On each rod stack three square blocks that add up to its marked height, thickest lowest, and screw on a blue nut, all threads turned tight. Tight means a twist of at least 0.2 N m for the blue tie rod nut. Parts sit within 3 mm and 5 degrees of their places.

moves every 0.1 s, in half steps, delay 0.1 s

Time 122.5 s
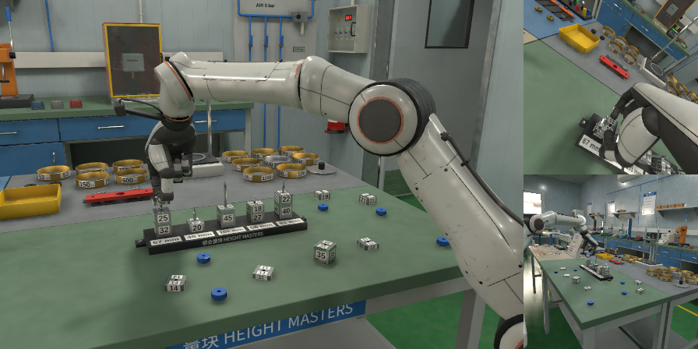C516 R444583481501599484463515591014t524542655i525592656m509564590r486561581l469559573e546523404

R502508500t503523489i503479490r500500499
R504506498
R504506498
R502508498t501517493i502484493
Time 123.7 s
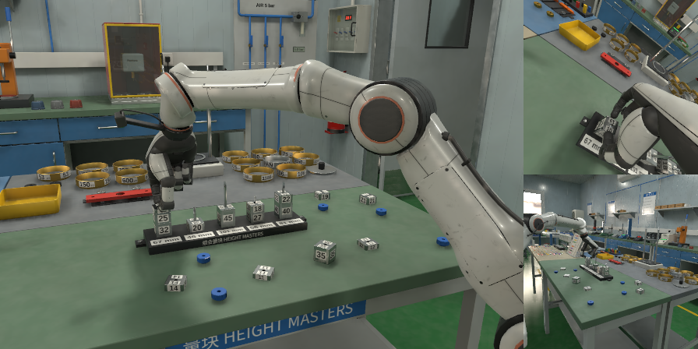C516 R444588481501599484463515591023t524536655i524597656m509563591r486560581l468559574e546522404

Ri499502500m500500509r500498509l502497508
Rm500500508l502497505
R502490500r500499506l501498504
R502480498m500500504l500500503
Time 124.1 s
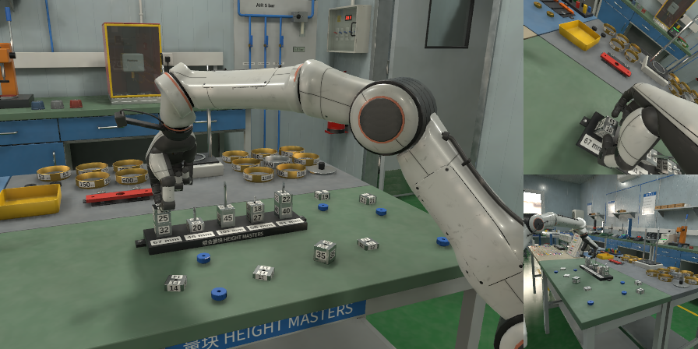C516 R444587481501599484463515591027t523533655i523600656m509562603r486558591l470556582e546523404

R504466496r500500502l500500503
R505460490
R510464475504504496500
R517474455507510492500
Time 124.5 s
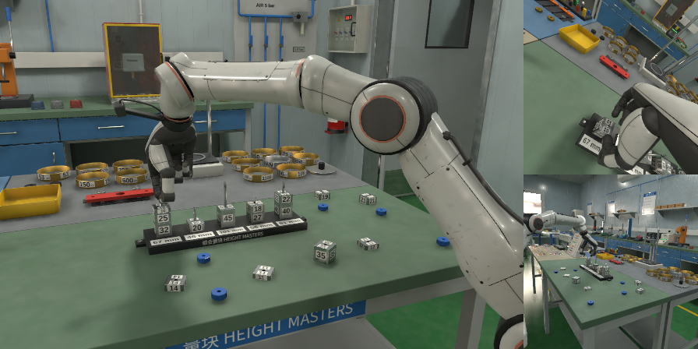C516 R445581480501599484463515592027t523533655i523600656m509562605r486557593l470556585e547521402

R525486430509516491500
R530494412509522487500
R535498398511524485500
R535500396511524483500
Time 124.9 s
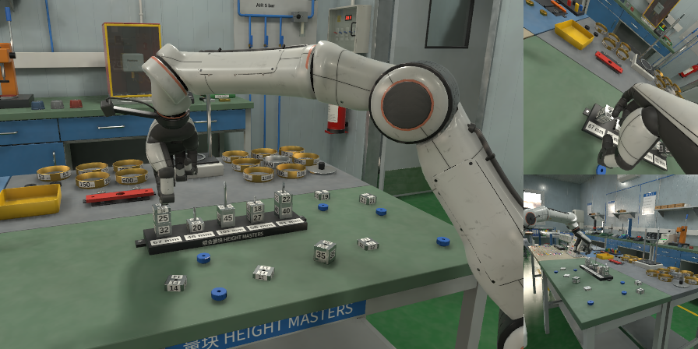C516 R450578464506599490477511597027t523533655i523600656m509562605r486557593l470556585e552514391

R538510394511524483500
R535526400511524483500
R532550410509522483500
R525570424507518484500
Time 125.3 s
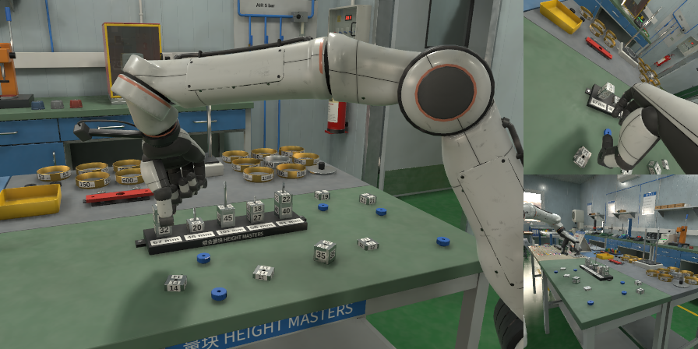C516 R457581445513599497494504600027t523533655i523600656m509562605r486557593l470556585e554511383

R520582445503512488500
R514576467501508492500
R509556485
R504536494
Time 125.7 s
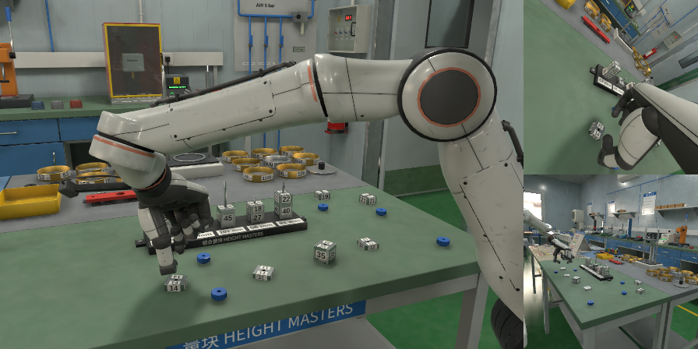C516 R462598433521598499505500600027t523533655i523600656m509562605r486557593l470556585e550513380

R502514500
R502502500
hold
hold
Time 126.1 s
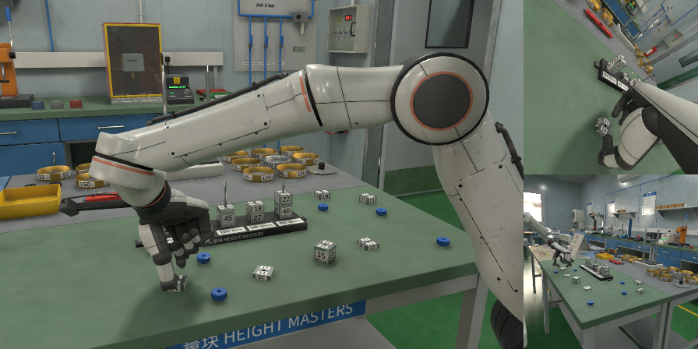C516 R462602433521598499505500600027t523533655i523600656m509562605r486557593l470556585e550513380

hold
R500504500
R500510500
R500518500
R500522500
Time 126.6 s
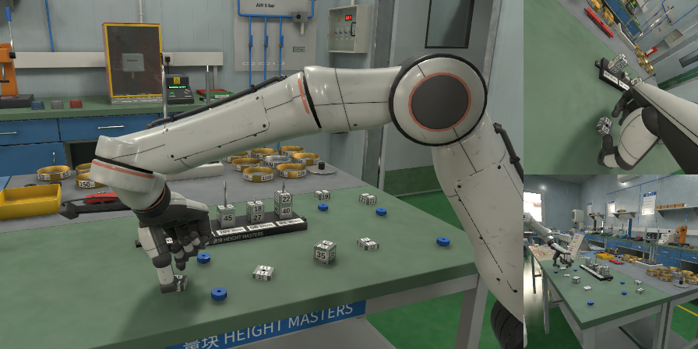C516 R461603433521598499504500600027t523533655i523600656m509562605r486557593l470556585e549513380

R500520500
R502512500
R502504500
hold
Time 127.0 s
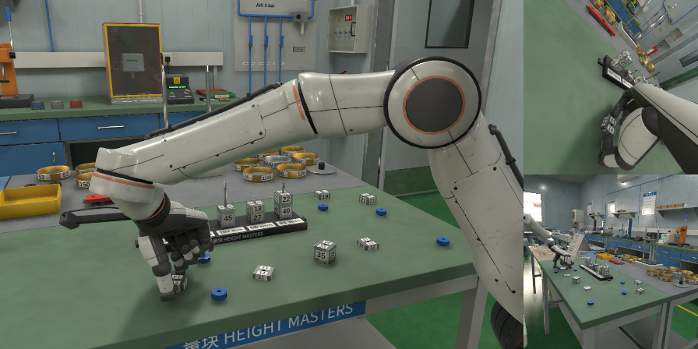C516 R461607433521598499505500600027t523533655i523600656m509562605r486557593l470556585e548514380

hold
Rt501508499i501495500
R502502498t501512500i501489501
Rt500503499i500499500
R502502498500500500500t500501499i500500499m500500497r500500498l501500497
Rt500502498i500499498m500499495r500500496
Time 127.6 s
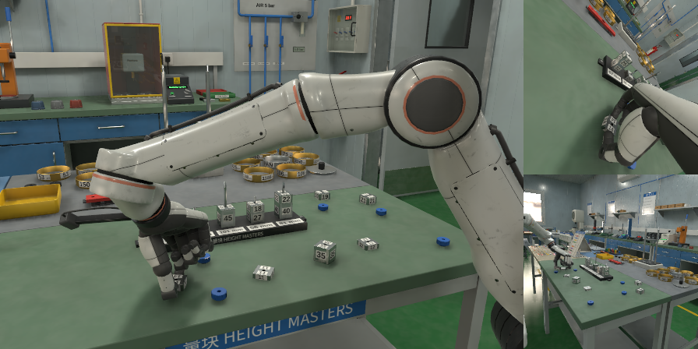C516 R461607433521598499504500600018t524539655i524595656m509562605r486557593l470556585e548514380

Rt501505498i501497499r500500496l501501496
Ri501496500m500500495r500500496l501501496
Rt501504499m500500496r500500496
Ri500496500m500500496r500501496l501501497
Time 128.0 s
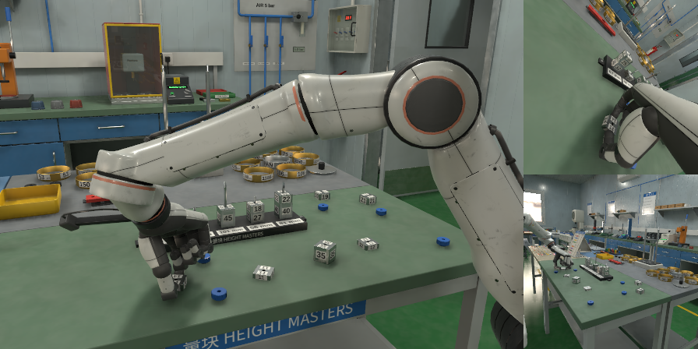C516 R461608433521598499504500600015t524541653i525594655m509562599r486557588l470557579e548514380

Rm500500496r500501496l500501497
Rt500504499i500496499m500500496r500501496l500501497
Ri501495499m500500496r500501496l500501497
Rt500505499m500501496r500501496l500501497
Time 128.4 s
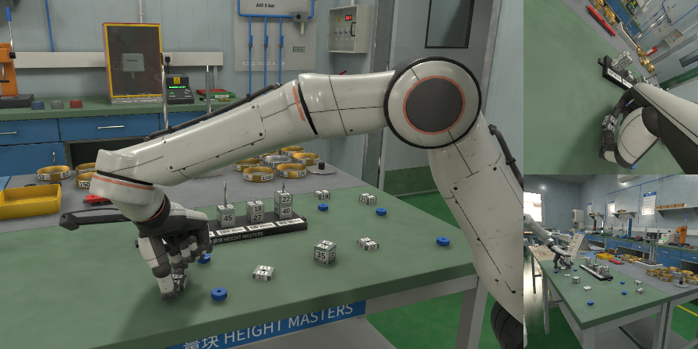C516 R461607433521598499504500600015t524542654i524594655m509562594r486558584l470558576e548514380

Rr499501497
hold
R502496500m500501498r499502499l500501499
R502490500
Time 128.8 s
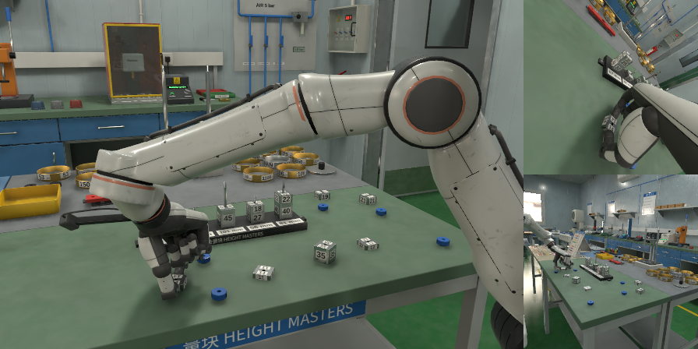C516 R461607433521598499504500600015t524542654i525594655m509563590r486559580l469559573e548514380

R504482506500498500500t500504499i500496499m500501499r500502499
R503474516500496500500t500502499i500498499m500500501r500501500
R502460534500492502500t500501500i500498500m500500503r500500502l501499502
R502440556500488502500t500502499m500499504r500499503l501498503
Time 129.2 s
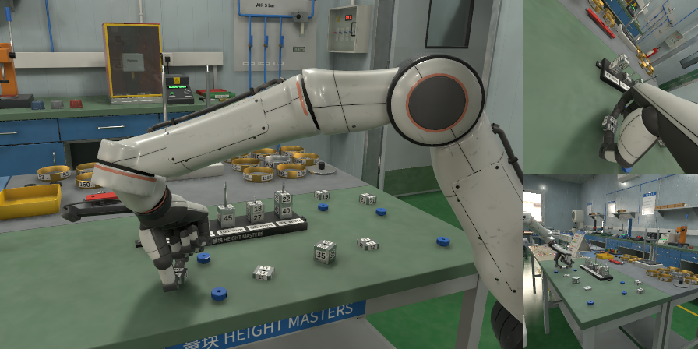C516 R461602437521598500501500600016t524541654i524594656m509564590r486561580l469560573e550513381

R503428572500484500500t500503499i500497499
R504428583500482500500t500504499m500500501r499500500l501500500
R504440590500480502500i501496498m500501498r500501498l500501498
R505454601502480502500t500505499i501495498m500501497
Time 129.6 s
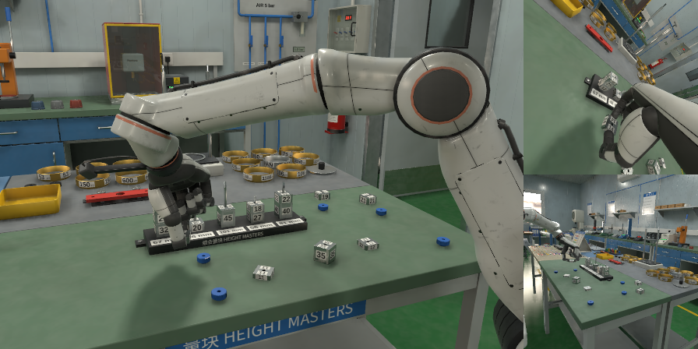C516 R462589452521598501490501599016t524541654i524594656m509563593r485560582l469558575e553512384

R505472603502478502500r500501498
R503488604502478502500
R503496598502478502500t501505498i501494498m500500499
R504502588502480502500l501500499
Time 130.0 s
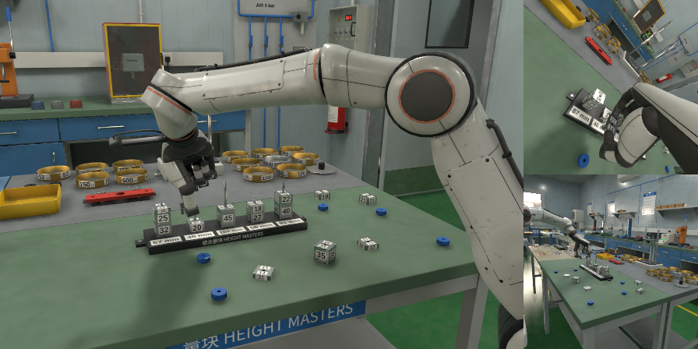C516 R462585477521598505471501596016t524542655i524593656m509564590r486561580l469559573e553514394

R505504569504486504500
R503508546504490504500
R502508522
R502506506502498502500
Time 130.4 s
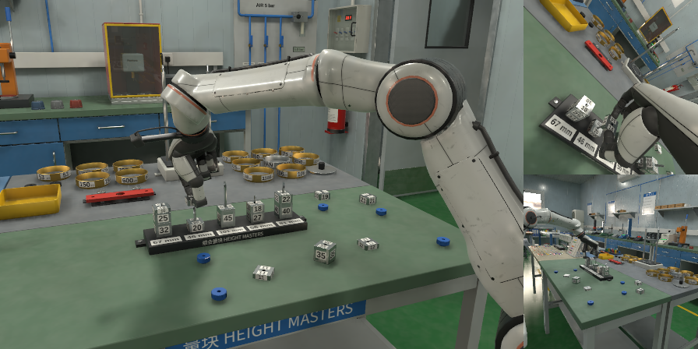C516 R463586488520598507464501593016t524542655i524593656m509564589r486561580l469559572e553516398

R502502500
hold
hold
hold
hold
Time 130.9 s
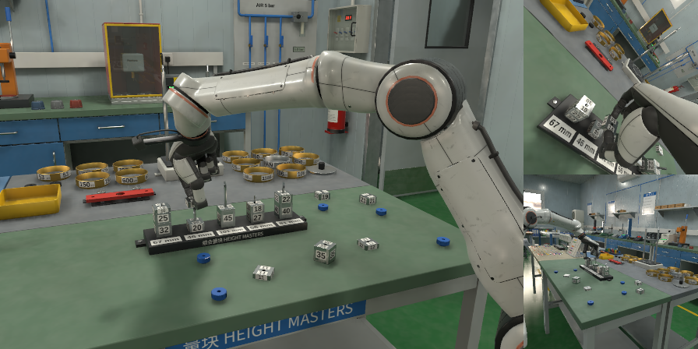C516 R463587489519598508463500593016t524542655i524593656m509564589r486561580l469559572e553516398

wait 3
R502498498t501511496i502489496m500500502r500500501l501500501
R504500496502498500500t501519492i503482492l501500502
R504500496t502523490i504479489m500500501l500500501
R502500496t502524490i504479489m500500499r500500499
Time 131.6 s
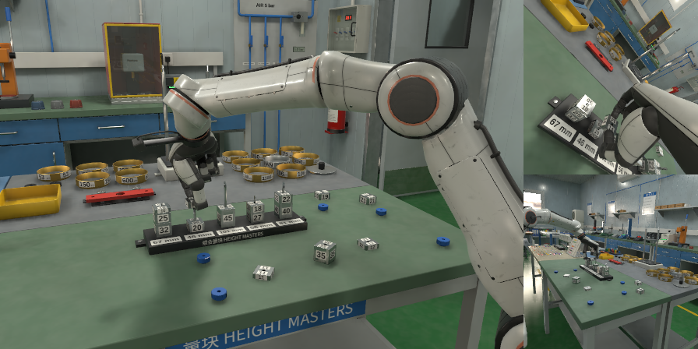C516 R463587488519598509463499593015t524542654i525592656m509564591r486561581l469559574e554515397

R502504498l500500499
R502508498
R502510498i504478489m500500499
R502510498
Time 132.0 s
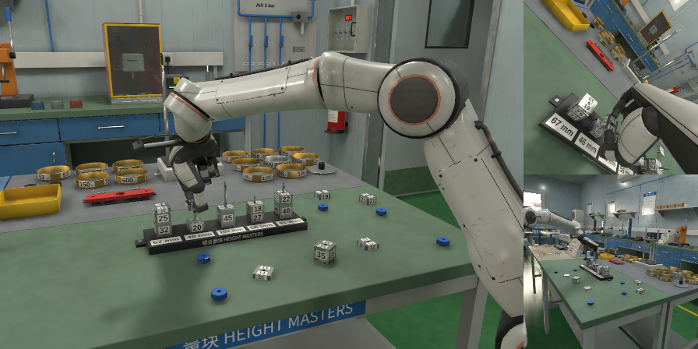C516 R463589488519598509463499593014t524543655i525593656m509564590r486561580l469559573e553515397

R502510498
R504512498
R502520500
R502526500t502517493i501483492
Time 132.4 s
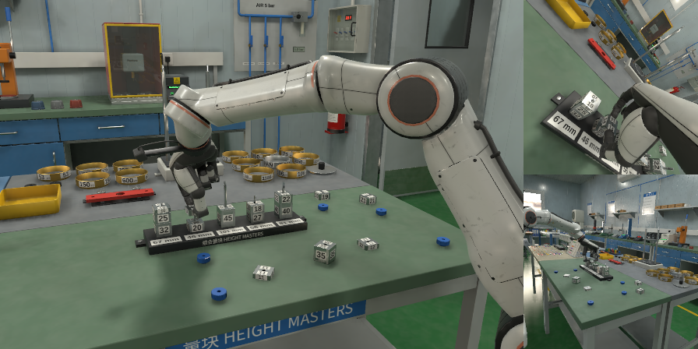C516 R463593488519598509463499593014t524543655i526593656m509564589r486561580l469559573e553515398

R502524498t501506498i500494498
R502514498t500499500i501500500
R502504498i501501500
Rt500498500i501502500
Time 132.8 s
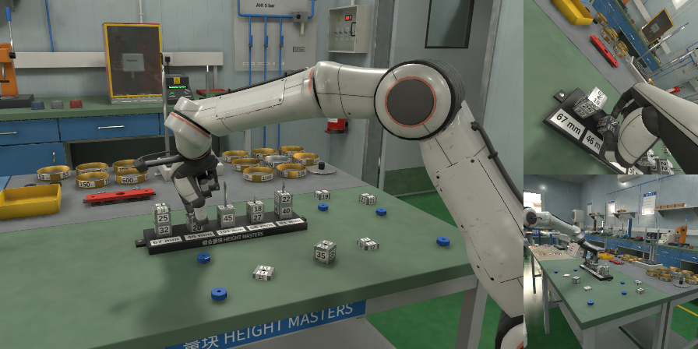C516 R463597488519598509463499593017t524541655i526594656m509564589r486561580l469559573e553516398

Rt500498500i500502500
R502500500t499494500i499505500m500499503r500499502l500499502
Rt499493500i498506500m500499508r500498506l501498505
Rt500495500i498504500m500497510
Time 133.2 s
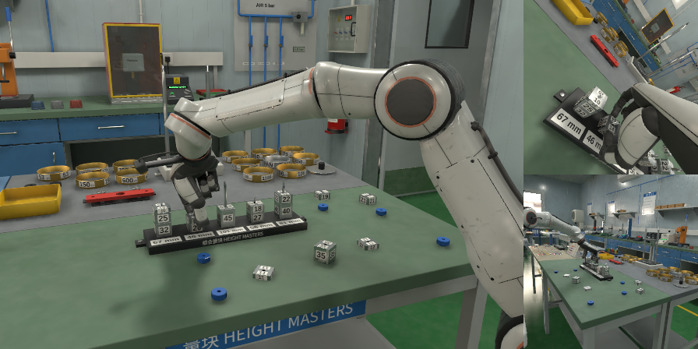C516 R463597488519598509463499593024t523535655i525599656m509563593r486559583l469558575e552516398

Ri499501500m500499510r500496506l501498507
R502496498m500500508r500497505l501499506
R502486498r500498504l501499506
R504472498r500500503l501500503
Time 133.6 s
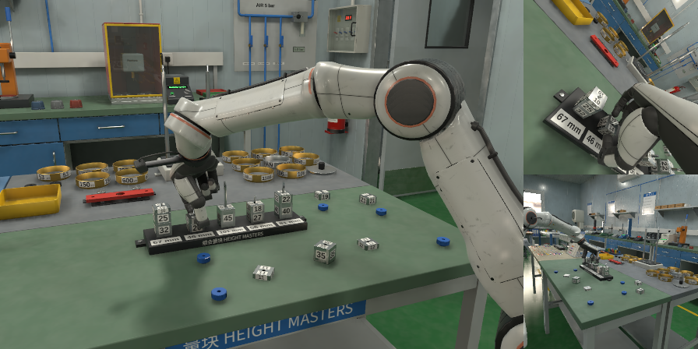C516 R463597488519598509463499593027t523533655i524600656m509562604r486556590l470556583e553516398

R504450498m500500501r500501502
R508430499r500501502l500500501
R524412498m500500501r500501502
R542408495
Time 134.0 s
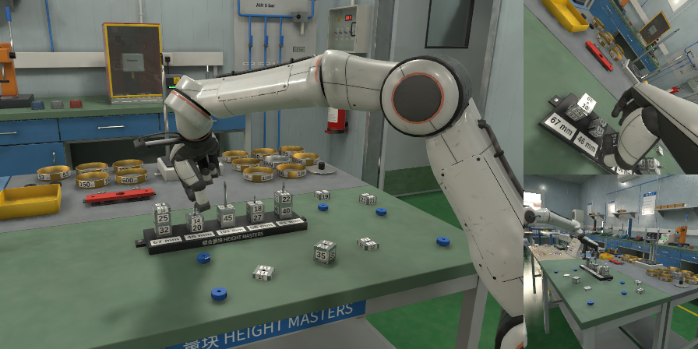C516 R464585488519598509463499593027t523533655i524600656m509562605r486556592l470556585e554514397

R563412492
R579430490
R593450491
R603468489
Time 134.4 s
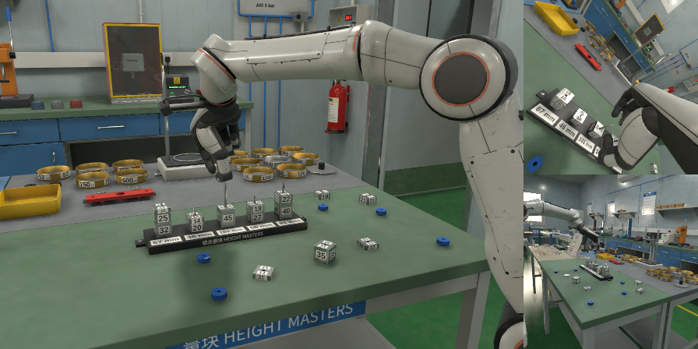C516 R481568486518598509463498593027t523533655i524600656m509562605r486557593l470555585e569506389

R605486487
R607494488
R605498487
R607498488
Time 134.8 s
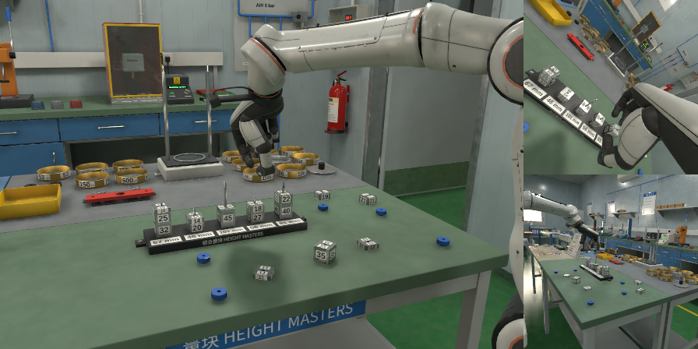C516 R501566484518598509462498593027t523533655i524600656m509562605r486557593l470555585e581503382

R607498488
R605500487
R605504487
R603512489498502498500
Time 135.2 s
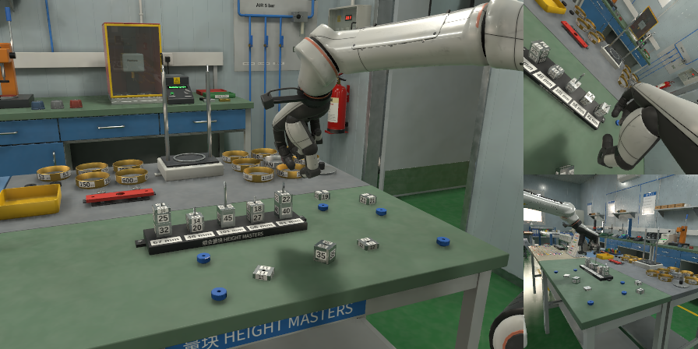C516 R526567480518598509462498593027t523533655i524600656m509562605r486557593l470555585e598501366

R601530489
R593546491
R587562490498500498500
R581570490
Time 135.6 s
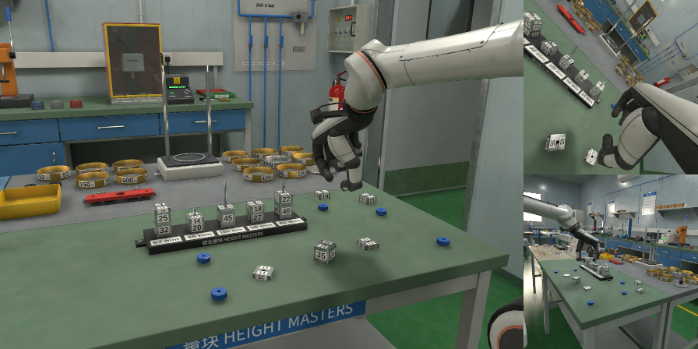C516 R545574478519598508463499593027t523533655i524600656m509562605r486557593l470555585e602502357

R573580491
R563584492
R544582495
R530576496
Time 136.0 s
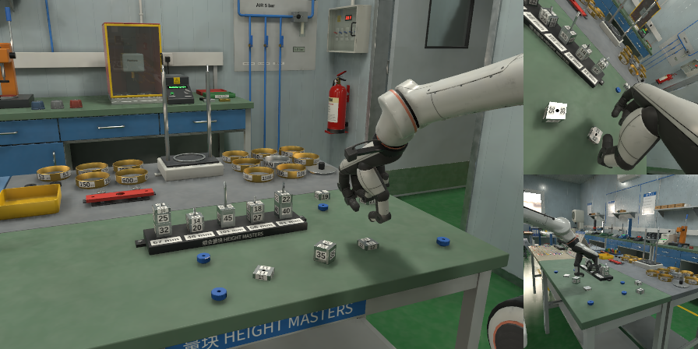C516 R560594476519598508463500593027t523533655i524600656m509562605r486557593l470555585e602504350

R514554497
R504532498
R500514500
hold
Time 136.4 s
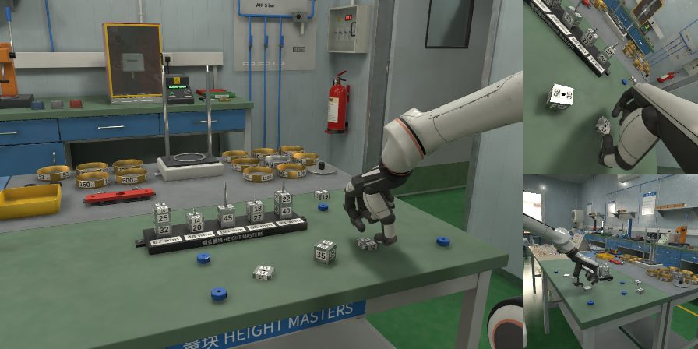C516 R562603476519598508463500593027t523533655i524600656m509562605r486557593l470555585e601503352

hold
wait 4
R500500502
hold
hold
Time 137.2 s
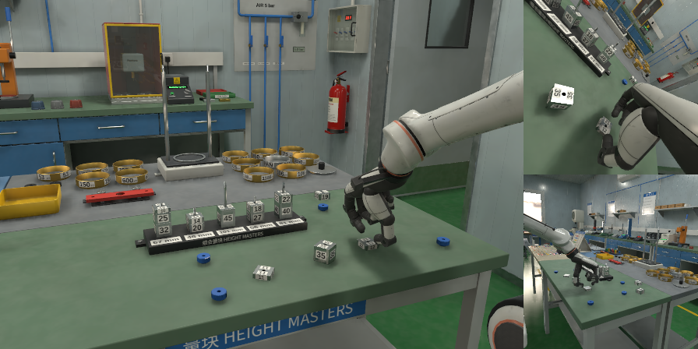C516 R562603476519598508463500593027t523533655i524600656m509562605r486557593l470555585e601503352

hold
R500506500
R500510500500502500500
R500518500
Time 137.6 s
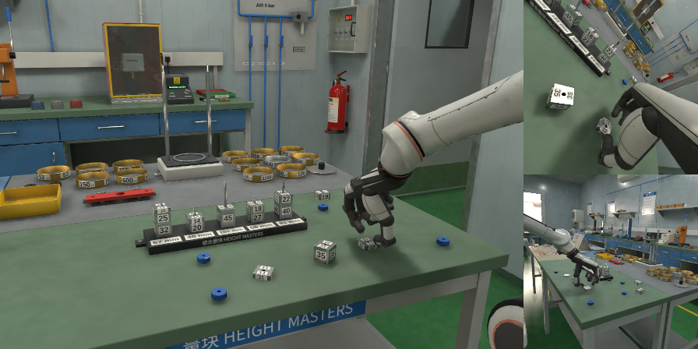C516 R562604476520598508463500593027t523533655i524600656m509562605r486557593l470555585e601503353

R500522500
R500518500
R500510500
hold
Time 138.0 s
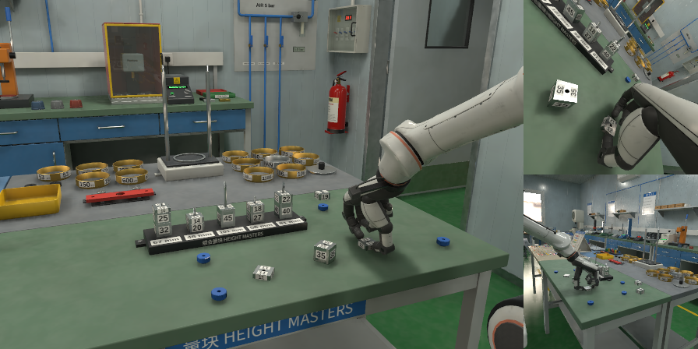C516 R561607477520598508464500593026t523533655i524600656m509562605r486557593l470555585e600503355

hold
Rt501504500i500498501
R502504498t501507500i501492501
Ri501489501
Rt500501500i500495501
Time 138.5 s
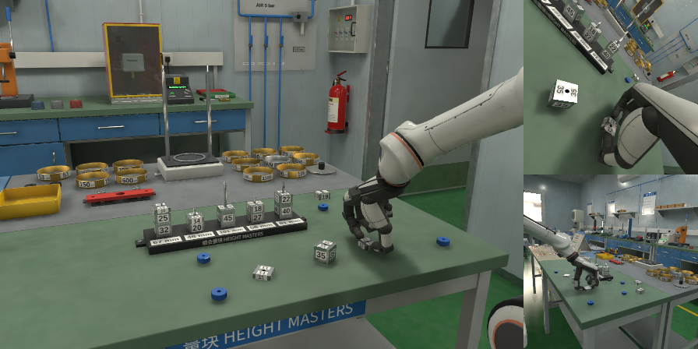C516 R561607477519598508463500593022t524537655i524598656m509562605r486557593l470555585e600503355

Rt500497499i499500500
R502506498t500500499i500499499m500500499r500500499l500500499
Rt500503499i501496499m500500496r500501496l501500496
Rt500506499i501494499m500499495r500500496l501501496
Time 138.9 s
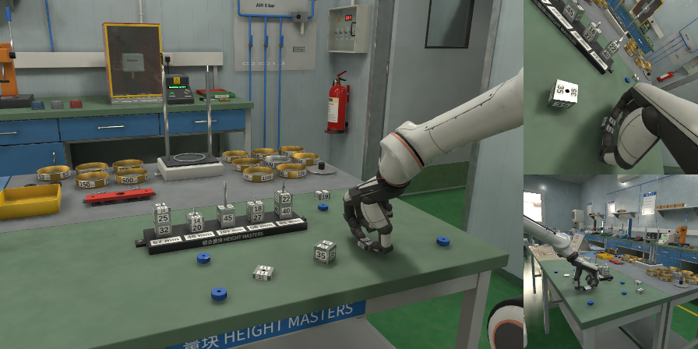C516 R561608477519598508463499593019t524537654i524593656m509562605r486557593l470555585e600503355

Rm500500495r500500496l501501496
Rt500506499i500494499m500500495r500500496l501501496
Ri501494499m500500496r500500496
Rm500500496r499501496l500501497
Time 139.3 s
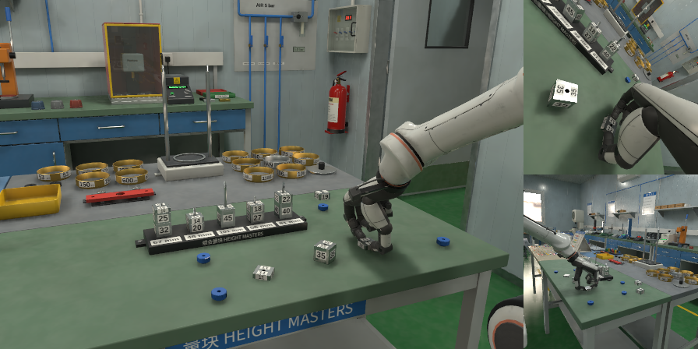C516 R561608477519598508464500593016t524539654i525591655m509562599r486557588l470557579e600503355

Rt501506498m500500496r499501496l500501497
Rm500500496r500501496l500501497
Rm500500496r500501497l500501497
hold
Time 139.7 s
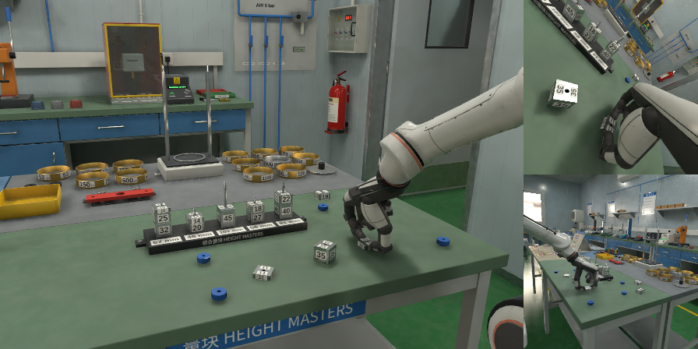C516 R561608477519598508464500593016t524539654i525591656m509562593r486558582l470558575e600503355

Rm500501497r499502498l500501498
hold
R502498498m500502498r499502499
R500490498
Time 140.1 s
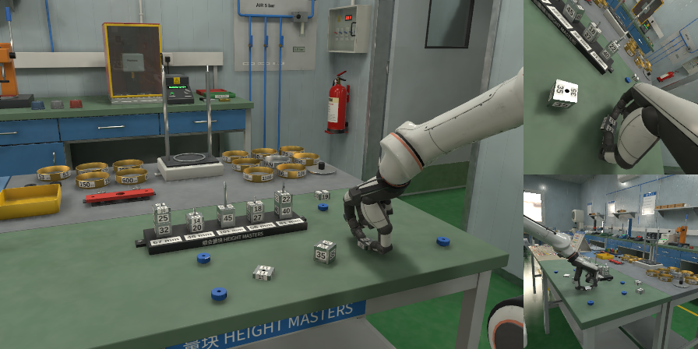C516 R561607476519598508464500593016t524539654i525591656m509563589r486560580l469559573e600503355

R490482499t500504498i500495498r500502499
R478472502t500504499r500501499
R460456505t500502499i500497499m500500502r500500501l501500501
R441438508t500503499m500499503r500499502l501499502
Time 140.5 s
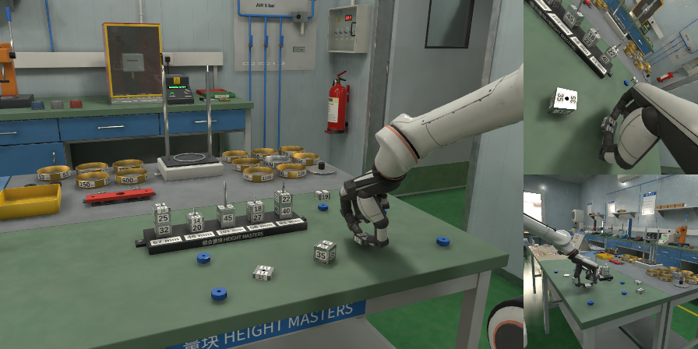C516 R557602477520598508464500593017t524539655i525591656m509564589r486561580l469559572e601503355

R429428509t501504499i501496499
R429428509i501496498
R427424509t501505498i501495498m500501499r500501498l500501499
R427426509t500506498m500501498
